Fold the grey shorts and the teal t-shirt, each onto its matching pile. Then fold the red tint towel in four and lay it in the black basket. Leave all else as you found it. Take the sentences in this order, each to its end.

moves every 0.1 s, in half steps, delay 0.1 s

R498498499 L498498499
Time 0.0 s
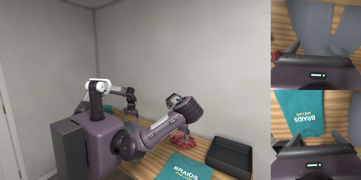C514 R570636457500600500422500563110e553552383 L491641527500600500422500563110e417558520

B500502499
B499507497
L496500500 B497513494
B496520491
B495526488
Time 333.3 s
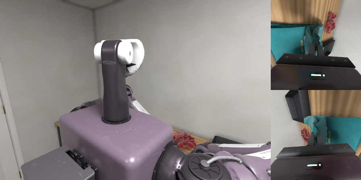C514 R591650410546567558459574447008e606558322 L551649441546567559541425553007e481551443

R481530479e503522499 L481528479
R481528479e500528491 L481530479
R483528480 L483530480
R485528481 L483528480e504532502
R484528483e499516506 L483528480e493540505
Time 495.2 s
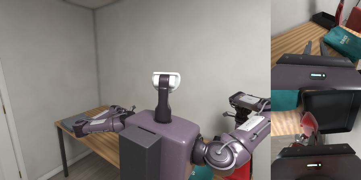C514 R665632452503600504561495579006e638552378 L523634509591542503503500400029e418606442

hold
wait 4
R504504502
R505508507
R510512512500502500500
R514514516502504501500
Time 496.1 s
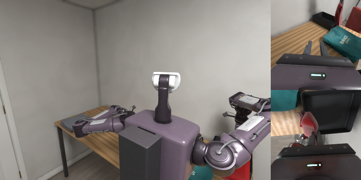C514 R665633453504600504561494579006e638552379 L523634509591542503503500400029e418606442

R515518519
R513516518
R513516518
R514516516501502498500
R513518515
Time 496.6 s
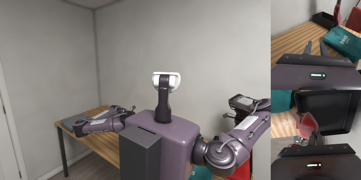C514 R669638458503600505562494578006e637556386 L523634510591542503503500400029e418606442

R513518515
R511520514503502499500
R510520512
R510522512503502499500
R508524511504502497500
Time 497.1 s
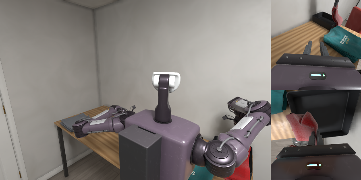C514 R673644463504600506563493577006e637560392 L523634510591542503503500400029e418606442

R508524511
R509524509
R506526510504500497500
R506526510
R505526507504500497500
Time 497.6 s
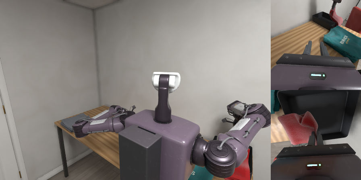C514 R675650467505600507563491577006e637565395 L523634509591542503503500400029e418606442

R507526508
R505520507
R502514505503502499500
R502506501
hold
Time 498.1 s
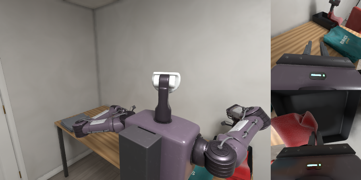C514 R676658470507599509563489577006e637569398 L523634510591542503503500400029e418606442

R500498496501500498500
R500498496
hold
hold
hold
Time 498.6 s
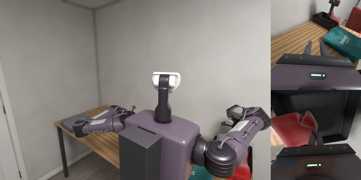C514 R676658470507599509563488577006e637569398 L523634510591542503503500400029e418606442

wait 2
R502502501
R504508506503500499500
R504514509504500497500
R505516512506500496500
R504516513507500495500
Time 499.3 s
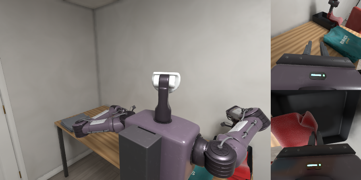C514 R677660472508599511563486577006e637571399 L523634510591542503503500400029e418606442

R506516514505500494500
R506516514504500496500
R506516514506500496500
R506516514507500495500
R506516514507500495500
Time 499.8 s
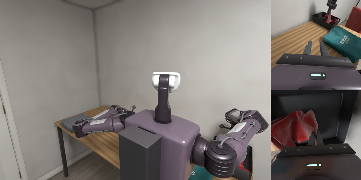C514 R679665477512598515562481576006e637575400 L523634510591542503503500400029e418606442

R505514516507500495500
R507512517507500495500
R505514516507500495500
R504514518507500495500
R506512519507500495500
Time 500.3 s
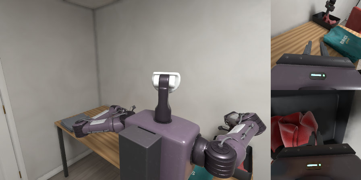C514 R680670482517596521561473575006e636578402 L523634510591542503503500400029e418606442

R505512516507500495500
R504510513505500494500
R504504509504500496500e496520509
R501502503e497520505
hold
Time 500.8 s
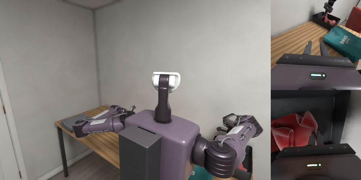C514 R682672487520595525559468574006e636582404 L523634510591542503503500400029e418606442

hold
hold
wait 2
R503502499
R505504503504500497500
R508510506506500496500
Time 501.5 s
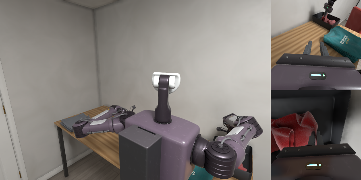C514 R682673487520595525559467574006e636584404 L523634509591542503503500400029e418607442

R510512507507500495500
R512514508507500495500
R511512510507502495500
R511512510507500495500
R511512510507500495500
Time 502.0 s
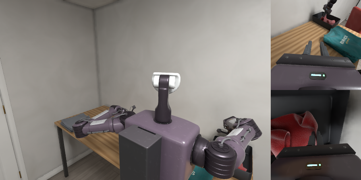C514 R684676490524593530558462572006e635587405 L523634509591542503503500400029e418607442

R511510510507500495500
R513508511507500495500
R513508511507500495500
R513506511508500493500
R514506512508500493500
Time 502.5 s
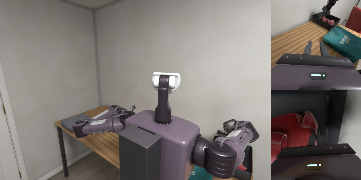C514 R688680493528590535557456569006e635591406 L523634509591542503503500400029e418607442

R515504514508500493500
R513504513507500495500
R512504513507500495500
R511504510507500495500
R508502506504500496500
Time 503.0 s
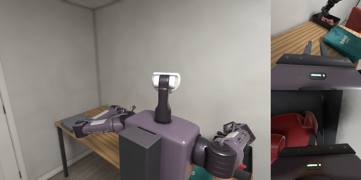C514 R692682498533585541554448566006e633596408 L523634510591542503503500400029e418607442

R504500500
hold
R500498496
hold
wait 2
R495486493500500500500
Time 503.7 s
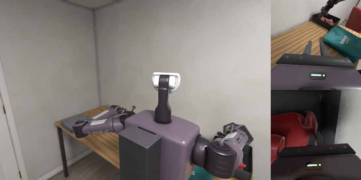C514 R693682499534584542553446565006e632597409 L523634509591542503503500400029e418607442

R493474487499500502500
R491458482498500504500
R486450479496500503500
R484446479496500504500
R484446479496500504500
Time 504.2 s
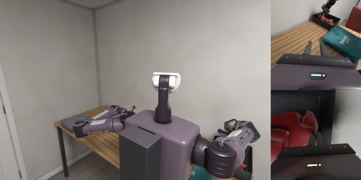C514 R691674497533585540554448566006e636589404 L523634509591542503503500400029e418607442

R485446477496500504500
R485446477496500504500
R485446477496500503500
R485448477496500503500
R484448474496498503500
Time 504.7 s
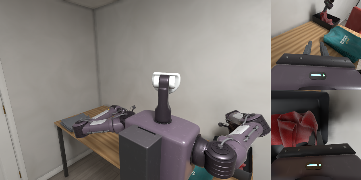C514 R687661492530588537556453568006e639577398 L523634510591542503503500400029e418607442

R485448472
R485448472497498501500
R485448472496498503500
R486448475
R484450474498498504500
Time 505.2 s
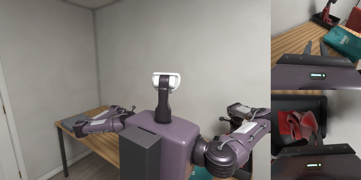C514 R683645484528589535555455570006e640567390 L523634509591542503503500400029e418607442

R485450472496498503500
R485448472496498503500
R487448473
R487448473497498501500
R487444473
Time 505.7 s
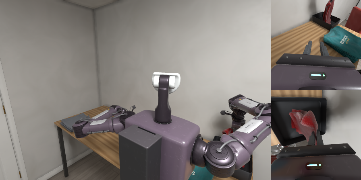C514 R679631478526591534555458572006e640559382 L523634509591542503503500400029e418607442

R488442474500498500500
R488438474502496501500
R487436476502496501500
R489436477500496500500
R490438475501496498500
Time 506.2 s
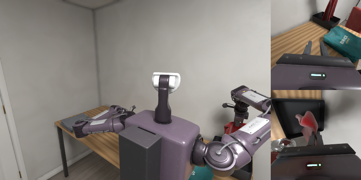C514 R675615471525590535553457573006e639552375 L523634509591542503503500400029e418607442

R490442475501496498500
R487448473500496500500
R486458470500496500500
R484468470501496498500
R481480466500494500500
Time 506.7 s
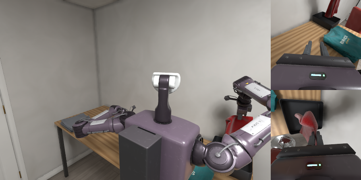C514 R672600465524590536550456575006e637547368 L523634509591542503503500400029e418607442

R478486460499494502500
R473490455497494501500
R469492451497494501500e494488459
R464492446496494503500e489482454
R463494444496494503500e493492456
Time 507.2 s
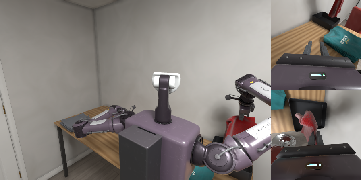C514 R666597455523590537547457577006e637545356 L523634509591542503503500400029e418607442

R462496445496494503500
R462496447496494503500
R462500450496496503500
R464504451494496504500
R463508453491496504500
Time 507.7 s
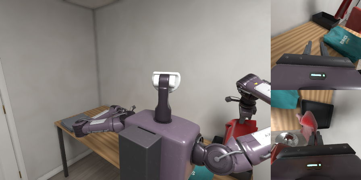C514 R656596441519592535544460580005e636547343 L523634509591542503503500400029e418606442

R461514453491498504500
R461518453491498504500e493502479
R464520455490498506500e488496479
R471516463491498504500e490496484
R480512472494500504500e492496489
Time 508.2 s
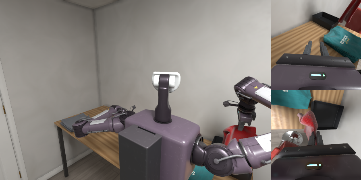C514 R645600427514595528544469584005e635548336 L523634509591542503503500400029e418606442

R490506484
R496500494
hold
hold
hold
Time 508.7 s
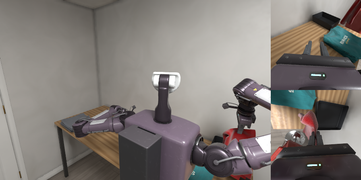C514 R643602424513596525544472585005e634548334 L523634509591542503503500400029e418606442

hold
hold
hold
hold
hold
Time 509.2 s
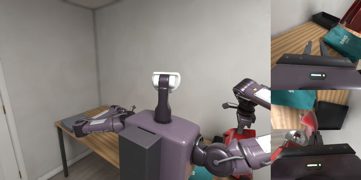C514 R643602424513596525544472585005e634548334 L523634509591542503503500400029e418606442

hold
hold
hold
hold
hold
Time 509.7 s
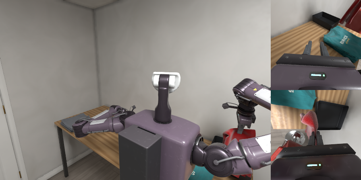C514 R643602424513596525544472585005e634548334 L523634509591542503503500400029e418606442

hold
hold
hold
hold
R501506498497500501500
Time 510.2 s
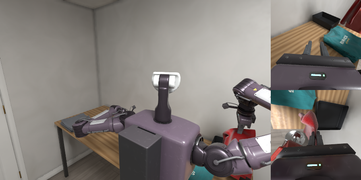C514 R643602424513596525544472585005e634548334 L523634509591542503503500400029e418606442

R502516501496500503500
R504526502494502504500
R505532503494504504500
R505534503494506504500
R504534502494506504500
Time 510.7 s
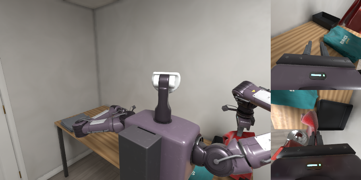C514 R643606424511597521546476586005e635548337 L523634509591542503503500400029e418606442

R505532503494504504500
R506530505493504505500
R509528509493504505500
R512526513494504504500
R513524513495504502500e503492530
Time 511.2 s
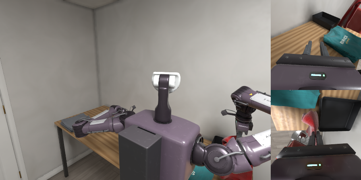C514 R645617427508599513551484585005e637548343 L523634509591542503503500400029e418606442

R515522514496504503500e501492534
R516520517496504504500
R517516520496504504500
R519514521496504503500
R521512521496504503500
